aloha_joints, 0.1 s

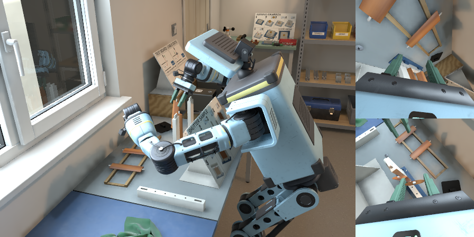R joints 100 45 -52 121 80 -83 4, 499 -123 248, 32 47 -82, 89 -44 10, 46. L joints 98 34 -61 88 90 -77 -94, 587 97 153, 7 -56 -83, 61 -63 48, 63. Torso joints 361. Base. Camera -80 1416 914, 32 -85 -42, -94 -34 -3
[1.718, 0.586, -1.067, 1.537, 1.575, -1.337, -1.633, 0.57, 1.743, 0.786, -0.912, 2.116, 1.399, -1.450, 0.072, 0.41, 0.361, 0.000, 0.000, 0.000]

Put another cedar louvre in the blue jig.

[1.746, 0.580, -1.174, 1.575, 1.418, -1.398, -1.693, 0.57, 1.728, 0.799, -0.926, 2.153, 1.432, -1.502, 0.185, 0.31, 0.361, 0.000, 0.000, 0.000]
